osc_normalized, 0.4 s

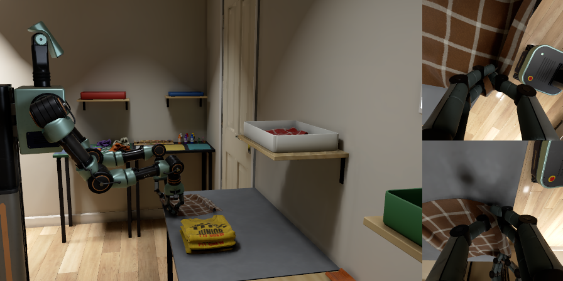R 568 -91 795, 7 27 -96, -99 15 -3, 0, tips 0 -2 145, 12 4 146, -12 3 147. L 568 88 796, 3 -24 -97, -95 -32 4, 0, tips 0 0 143, 12 -4 147, -12 -3 147. Base. Camera 97 -1654 1413, 38 91 -18, 92 -38 1

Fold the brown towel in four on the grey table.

[-0.007, -0.006, 0.008, 0.027, -0.008, -0.001, 0.50, 0.000, -0.320, 0.108, 0.000, 0.257, 0.069, 0.000, 0.311, 0.074, -0.008, 0.013, 0.005, -0.058, -0.004, -0.008, 0.45, 0.000, 0.333, 0.098, 0.000, -0.286, 0.063, 0.000, -0.294, 0.072, 0.000, 0.000, 0.000]
